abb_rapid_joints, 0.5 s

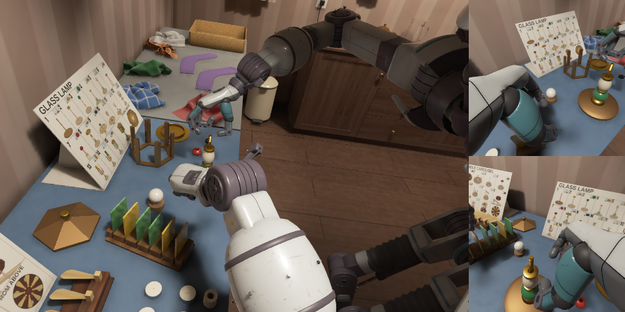R joints 114 74 -99 122 64 -34 59, 666 -225 916, 0 43 -90, 99 14 7, 29, tips 24 24 133, 24 93 135, 9 55 93. L joints 73 45 -45 121 58 -68 47, 659 46 923, -14 -40 -90, -94 33 -1, 27, tips 22 -25 153, 22 -91 155, 9 -55 92. Torso joints 407. Base. Camera 618 588 1481, -4 -79 -61, -99 -6 14
T_ROB_R: MoveAbsJ [114.3,73.6,-98.7,122.0,63.6,-34.2,59.5], vmax, fine, tool0;
T_ROB_R: g_MoveTo 29.3;
T_ROB_R: Set_thumb [24.4,24.0,133.1];
T_ROB_R: Set_index [24.4,92.9,135.1];
T_ROB_R: Set_middle [8.8,54.6,92.6];
T_ROB_L: MoveAbsJ [72.6,44.6,-44.8,120.8,58.3,-68.2,47.4], vmax, fine, tool0;
T_ROB_L: g_MoveTo 27.0;
T_ROB_L: Set_thumb [21.8,-25.4,152.9];
T_ROB_L: Set_index [21.9,-91.2,154.6];
T_ROB_L: Set_middle [8.8,-54.6,92.5];
Set_torso [407.5];
Set_base [0.0,0.0,0.0];

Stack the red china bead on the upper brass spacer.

T_ROB_R: MoveAbsJ [113.8,75.0,-103.5,110.7,83.0,-26.7,34.2], vmax, fine, tool0;
T_ROB_R: Set_thumb [24.2,23.5,133.3];
T_ROB_R: Set_index [24.5,92.1,135.2];
T_ROB_R: Set_middle [8.8,54.4,91.9];
T_ROB_L: MoveAbsJ [72.7,44.6,-44.8,120.9,58.3,-68.4,47.5], vmax, fine, tool0;
T_ROB_L: g_MoveTo 27.4;
T_ROB_L: Set_thumb [22.0,-25.6,153.0];
T_ROB_L: Set_index [21.8,-91.0,154.3];
T_ROB_L: Set_middle [8.8,-54.6,92.3];
Set_torso [406.2];
Set_base [0.0,-0.1,0.0];
